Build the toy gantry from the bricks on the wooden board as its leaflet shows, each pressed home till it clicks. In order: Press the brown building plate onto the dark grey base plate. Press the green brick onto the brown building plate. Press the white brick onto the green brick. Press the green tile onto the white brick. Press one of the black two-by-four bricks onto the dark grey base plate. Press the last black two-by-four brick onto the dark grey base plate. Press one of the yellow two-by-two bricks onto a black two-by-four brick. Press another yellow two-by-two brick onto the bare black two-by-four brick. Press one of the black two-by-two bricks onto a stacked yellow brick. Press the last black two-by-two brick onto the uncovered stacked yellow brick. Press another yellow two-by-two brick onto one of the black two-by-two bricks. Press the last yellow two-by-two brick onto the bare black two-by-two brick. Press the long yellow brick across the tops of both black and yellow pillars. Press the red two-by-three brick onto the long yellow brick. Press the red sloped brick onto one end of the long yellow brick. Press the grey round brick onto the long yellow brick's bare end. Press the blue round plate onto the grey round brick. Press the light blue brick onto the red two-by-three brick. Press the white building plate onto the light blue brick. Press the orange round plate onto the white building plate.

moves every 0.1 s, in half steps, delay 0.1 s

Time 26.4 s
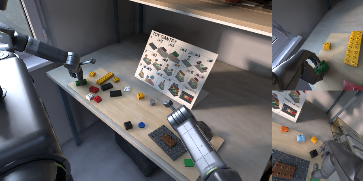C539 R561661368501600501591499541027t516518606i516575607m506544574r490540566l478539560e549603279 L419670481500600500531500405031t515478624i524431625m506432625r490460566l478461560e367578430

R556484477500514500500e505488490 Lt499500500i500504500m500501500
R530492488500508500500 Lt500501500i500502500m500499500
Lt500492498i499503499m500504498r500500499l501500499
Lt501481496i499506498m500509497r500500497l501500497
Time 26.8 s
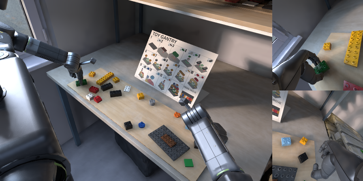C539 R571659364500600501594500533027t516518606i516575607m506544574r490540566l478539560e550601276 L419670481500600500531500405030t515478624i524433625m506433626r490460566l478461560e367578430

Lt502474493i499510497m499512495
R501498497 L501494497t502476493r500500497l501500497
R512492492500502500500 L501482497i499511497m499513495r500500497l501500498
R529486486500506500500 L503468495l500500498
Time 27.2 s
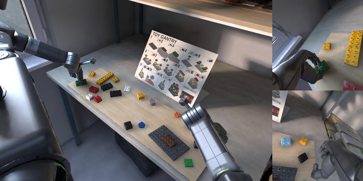C539 R571659364500600501594499533027t516518606i516575607m506544574r490540566l478539560e550601276 L419670481500600500531500405026t515475624i524433625m506434625r490460563l479461556e367578430

R557480475500514500500 L517452482500504500500r500500497l500500498
R580480467500520500500 L537440465500508500500
R593482463500524500500 L560448446500514500500r500499497l500499498
R593486463502522499500e506484498 L576462432500518500500
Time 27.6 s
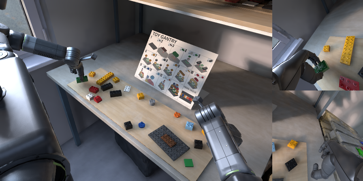C539 R583655359500600501597500523027t516518606i516575607m506544574r490540566l478539560e551599274 L424661477500600500528500404026t515475624i524434625m506434625r490460560l479461554e364577428

R573498471502516499500 L586480423500522500500
R546508480499510498500 L587490420500524500500r499499498l500499498
R518510492 L587498420500526500500
R505502496 L585498421500528500500
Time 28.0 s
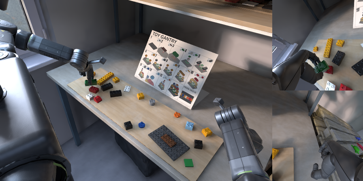C539 R597655354501600501599499513027t516518606i516575607m506544574r490540566l478539560e551597274 L441657462500600500512500401026t515475624i524434625m506434625r490459557l478459552e370577431

L587498420500528500500r500499499l500499499e572502533
L587498418500528500500
L585498421500528500500
L587498418498530501500
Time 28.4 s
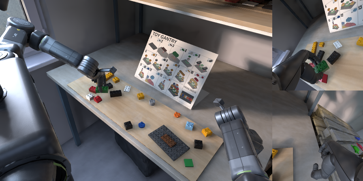C539 R597656354501600501599499513027t516518606i516575607m506544574r490540566l478539560e551597274 L459657446500600501493501400026t515475624i524434625m506434625r490458556l478458551e384578438

L587498420500530500500e595506519
L585498421499530498500e597506512
L585498421499530498500e597504508
L585498421500528500500e602506502
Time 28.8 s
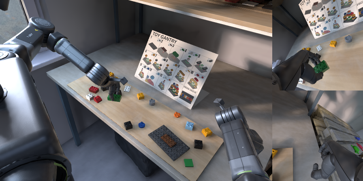C539 R597656354501600501599499513027t516518606i516575607m506544574r490540566l478539560e551597274 L476657430500600500472500404026t515475624i524434625m506434625r490458556l478458551e403580442

L585498421500528500500e600508496
L587498418500530500500e601512487
L583500422499530498500e594506483
L585500421499530498500
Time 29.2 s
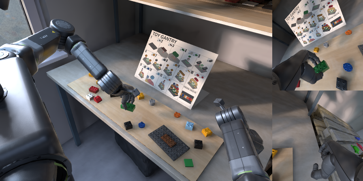C539 R597656354501600501599499513027t516518606i516575607m506544574r490540566l478539560e551597274 L496658413500600500451500413026t515475624i524434625m506434625r490458556l478458551e428582440

L584498423500528500500
L585496421500528500500
L585498421500526500500e588506460
L585500421499526498500e586502454
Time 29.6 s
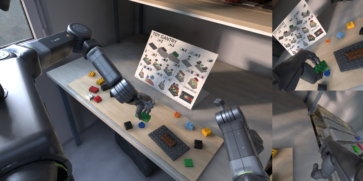C539 R597656354501600501599499513027t516518606i516575607m506544574r490540566l478539560e551597274 L514658397500600500435500424026t515475624i524434625m506434625r490458556l478458551e447584433

L585502421499526498500e582504449
L582504424499524498500e573512448
L574510431499520498500e565514449
L563516441499516498500e554516453
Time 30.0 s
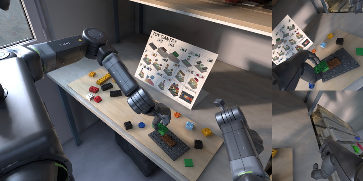C539 R597656354501600501599499513027t516518606i516575607m506544574r490540566l478539560e551597274 L529659383500600500424500435026t515475624i524434625m506434625r490458556l478458551e459584425

L539524464500512500500
L516528484
L500520500499502498500
L496506501
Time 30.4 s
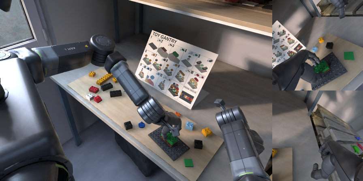C539 R597656354501600501599499513027t516518606i516575607m506544574r490540566l478539560e551597274 L537664377499600500420499440026t515475624i524434625m506434625r490458556l478458551e467588418

hold
hold
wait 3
R496498501 L496498501
hold
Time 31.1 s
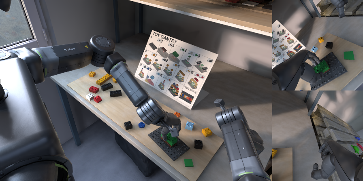C539 R597656354501600501599499513027t516518606i516575607m506544574r490540566l478539560e551597274 L537665377500600500420500440026t515475624i524434625m506434625r490458556l478458551e467589418

L496498501
hold
hold
L499502504500504500500
L500506506500508500500i498512497m500512496r500499500
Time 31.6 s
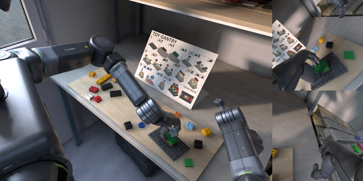C539 R597656354501600501599499513027t516518606i516575607m506544574r490540566l478539560e551597274 L536665377500600500420500441026t515475624i524434625m506434625r490458556l478458551e466589418

L500508506
L497506503
L498506501
L497506499
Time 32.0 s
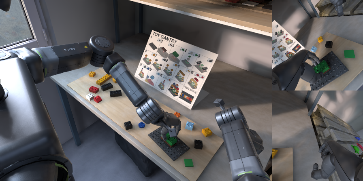C539 R597656354501600501599499513027t516518606i516575607m506544574r490540566l478539560e551597274 L537666378500600500418500443026t515475624i523434625m507435625r490457556l478458551e466590419

hold
hold
R498498501 L497500499
L497496499502500499500
hold
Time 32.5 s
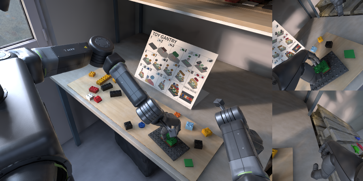C539 R597656354501600501599499513027t516518606i516575607m506544574r490540566l478539560e551597274 L537666378500600500418500443026t515475624i523434625m507435625r490457556l478458551e466590419

hold
L497500499
L497502499
L498504501
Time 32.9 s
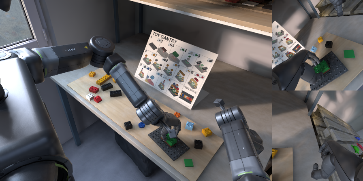C539 R597656354501600501599499513027t516518606i516575607m506544574r490540566l478539560e551597274 L537667378501600501418501443026t515475624i523434625m507435625r490457556l478458551e466590419

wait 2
L498504501t504472491i498514496m499514494
L497508499t505461484i498519493m499520491
L496512499t505460482i498520492m499520490
L496516499t506458481i498521492m498522490
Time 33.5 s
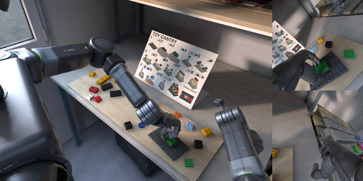C539 R597656354501600501599499513027t516518606i516575607m506544574r490540566l478539560e551597274 L537667378501600501418501443025t515475624i523434625m507435625r490457556l478458551e466590418

L496518499i497521492
L496518499e504504494
L494522500
L494526500
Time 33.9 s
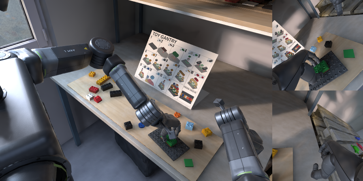C539 R597656354501600501599499513027t516518606i516575607m506544574r490540566l478539560e551597274 L537668378501600501418502443025t515475624i523435625m502436625r490457556l478458551e466591418

L492530501
L492532501
L492532501
L494528500
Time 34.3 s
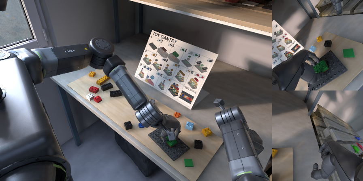C539 R597656354501600501599499513027t516518606i516575607m506544574r490540566l478539560e551597274 L537669378502600501417502444025t516475624i523435625m501436625r490457556l478458551e466591418

L492526501
hold
hold
L492518501t502477493i499510497m503511496
L492510501t500501500i500501500m500501500
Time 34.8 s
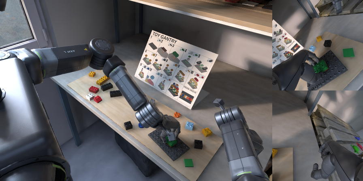C539 R597656354501600501599499513027t516518606i516575607m506544574r490540566l478539560e551597274 L537670378502600501417502444025t516475624i523435625m501436625r490457556l478458551e466592418

L494504500i500499500m499499500
L494494500t500502500i500499500m499499500
L494482500t500502500i500498500m499499500
L492466501t500502500i500498500m500498500
